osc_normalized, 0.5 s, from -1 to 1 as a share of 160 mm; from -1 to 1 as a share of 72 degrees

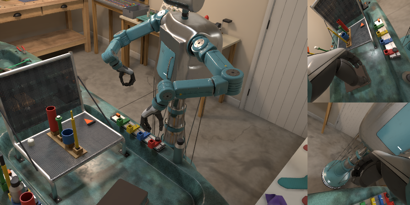R 318 -103 159, 0 1 -100, -98 18 0, 22, tips 15 27 124, 24 63 125, 6 63 125. L 364 459 248, -24 20 -95, -73 61 31, 40, tips 15 -19 124, 24 -74 125, 6 -74 126. Base. Camera 794 1382 1066, -34 -76 -55, -93 37 6

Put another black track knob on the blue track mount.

[0.000, 0.000, 0.000, 0.000, 0.000, 0.000, 0.87, 0.000, 0.000, 0.000, 0.000, 0.000, 0.000, 0.000, 0.000, 0.000, 0.000, 0.000, 0.000, 0.000, 0.000, 0.000, 0.17, 0.000, 0.000, 0.000, 0.000, 0.000, 0.000, 0.000, 0.000, 0.000, 0.062, 0.010, 0.192]
